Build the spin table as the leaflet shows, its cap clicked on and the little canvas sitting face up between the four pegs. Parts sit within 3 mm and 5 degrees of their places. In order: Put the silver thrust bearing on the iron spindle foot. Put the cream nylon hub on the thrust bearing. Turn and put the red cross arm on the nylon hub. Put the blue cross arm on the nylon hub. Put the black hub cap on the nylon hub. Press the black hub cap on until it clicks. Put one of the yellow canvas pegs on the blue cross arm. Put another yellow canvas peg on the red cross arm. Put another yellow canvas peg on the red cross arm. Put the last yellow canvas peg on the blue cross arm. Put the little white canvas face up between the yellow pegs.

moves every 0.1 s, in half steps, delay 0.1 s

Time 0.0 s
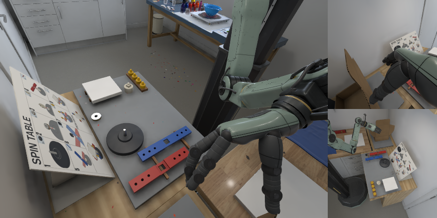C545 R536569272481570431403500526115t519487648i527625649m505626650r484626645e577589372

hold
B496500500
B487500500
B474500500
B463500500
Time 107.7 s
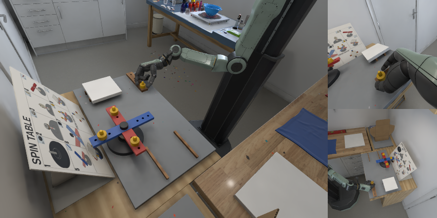C545 R484637430480560423403500525025t519526649i520586650m508552589r487548580e610603451

Rt500511500i501493500
Rt500509500i501493500
Rt500501499i500495498
Rt501506498i502489497m500500497r500500497
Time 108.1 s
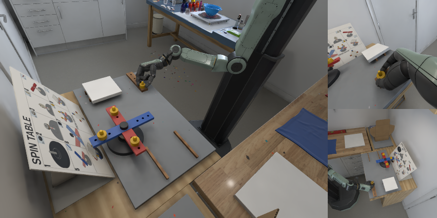C545 R484637431480560423403500525014t519533649i520580651m508552589r487548580e610603451

Rt501512496i502484495m500500496r500500496
R500492500t502515496
R500480500t502516496i502485496m500500496r500500496
R502464496m500500496
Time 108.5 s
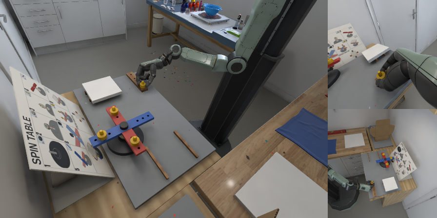C545 R484635431480560423403500525014t519532649i521577650m508553586r487548576e610603451

R501450487m500500496r500500497
R503440468500502500500m500500496r500501497
R506434446
R508432430500502500500m500500496r500501497
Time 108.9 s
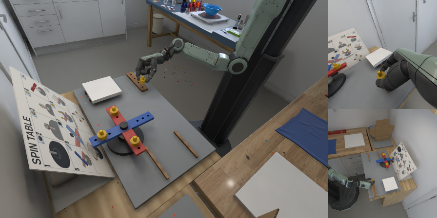C545 R485624425479560423404500526014t519532649i521577650m508553581r487549572e611603451

R508430425500504500500
R507440418m500501497r500501497
R509458408497502501500
R510476402497504501500
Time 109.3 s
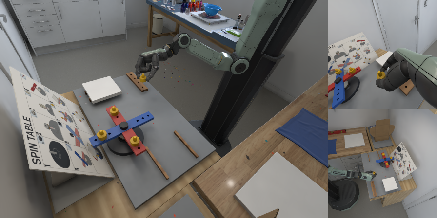C545 R486610408477561424404500529014t519532649i521577650m508553577r487550568e612603451

R511490398r499501499
R509498397500502500500
R509504397500502500500
R508510399497504501500
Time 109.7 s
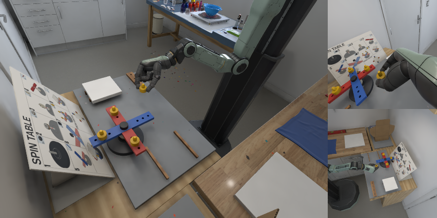C545 R488608385475561425405500532014t520532649i521577650m508554576r486551567e610603450

R511518404
R508520416500502500500
R508520431
R507516449
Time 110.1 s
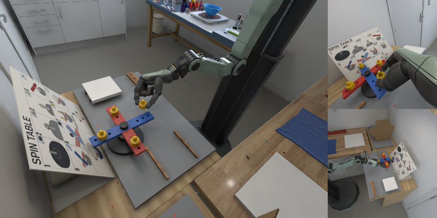C545 R490612363473560425406500534014t520532649i521577650m508554576r486551567e604602446

R504512465
R502506481500502500500
R501502494
hold
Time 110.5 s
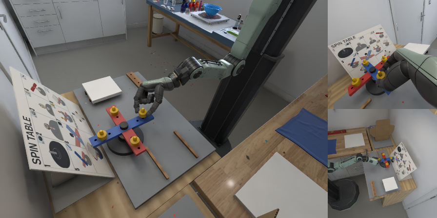C545 R491614358472560425406500535014t520532649i521577650m508554576r486551567e603602444

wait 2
R500502500
R500504500
R500506500
R500508500
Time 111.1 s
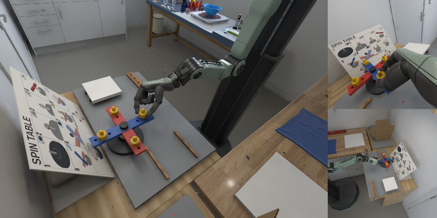C545 R491615358472560425406500535014t520532649i521577650m508554576r486551567e603602444

R500510500
R500510500
R500510500
R500510500
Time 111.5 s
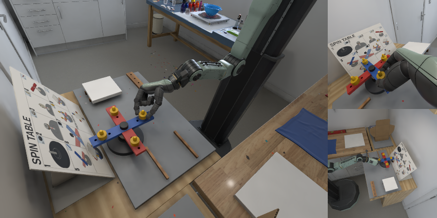C545 R491617358472560425406500535014t520532649i521577650m508554576r486551567e603602444

R500510500
R500508500
R500506500
hold
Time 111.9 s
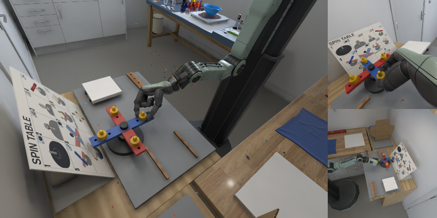C545 R491619358472560425406500535014t520532649i521577650m508554576r486551567e603602444

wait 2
Rt501508498i501493498
Rt499500500i500499500
Rt500499500i500501500
hold
Rt500499500i500501500
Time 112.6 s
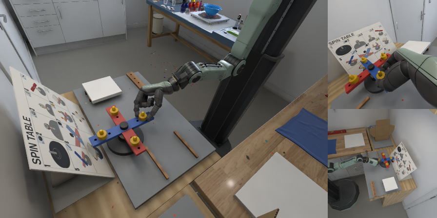C545 R491619358472560425406500535017t520531649i521579650m508554576r486551567e603602444

Ri500501500
Rt500495500i499505500m500500501r500500501
Rt500493500i499509500m500499506r500498506
Rt500495500i499507500m500500507r501497508
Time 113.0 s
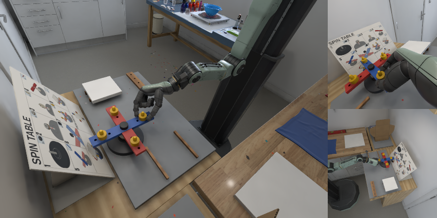C545 R491619358472560425406500535021t520528649i520582650m508554577r486551568e603602444

Rm500500507r501497508
Rm500500507r501499506
Rm500498505r500500504
R501494503m500499504
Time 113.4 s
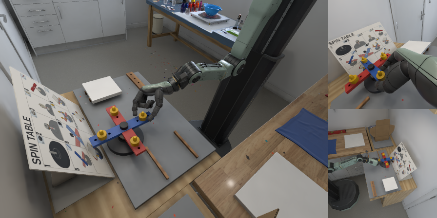C545 R491619358472560425406500535027t520524649i520588650m508552587r487548578e603602444

R503484508m500500502r500500502
R504474515498500499500r500500501
R501464522496504498500
R499468523497506497500
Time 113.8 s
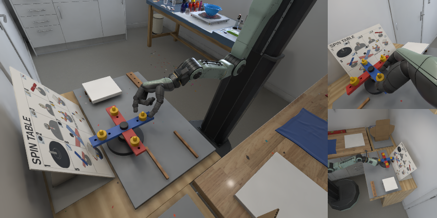C545 R491613361472560425407501536027t520524649i520588650m508552589r487548580e604602445

R494478519497508497500
R493488512497506497500
R496494505498504499500
hold
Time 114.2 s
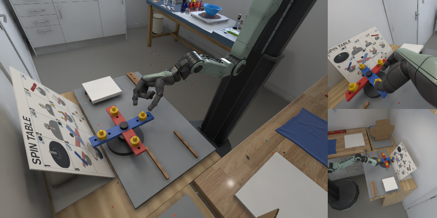C545 R490610364470559425408504540027t520524649i520588650m508552589r487548580e604602445

hold
hold
Rt500499500i500502500m500500501
Rt500492502i501511502m499501511
Rt499478502i504521502m498516540
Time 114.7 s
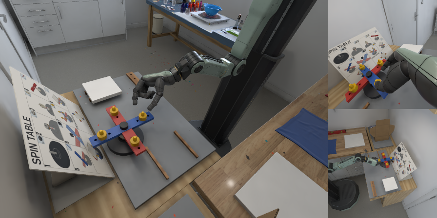C545 R490610364469559425409503540028t520524649i520589650m508552590r487548580e604602445

Rt500471500i508530500m498549556
Rt500472497i509524497m500563546
Ri507515497m502551519
Ri504507499m502530503
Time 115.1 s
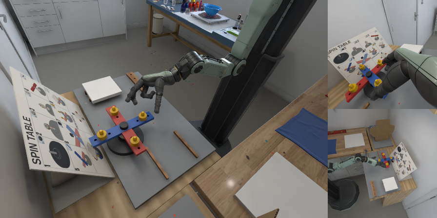C545 R490610364469559425409503540103t519491649i528621650m506605650r487548580e604602445

Rm501514499
hold
hold
R496502505511490500500t500508501i500498500m500496500
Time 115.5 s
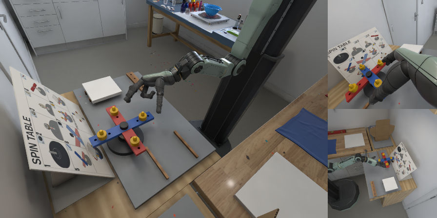C545 R490610364469559425409503540115t519487647i531624650m508625650r487548580e604602445

R492502509521482502500t500511501i500494500m500492500
R486502513527476503500t500513501i500492500m500489500
R482502516533470503500t500511500i500491499m500489500
R481504518537466505500t500511500i500491499m500489500
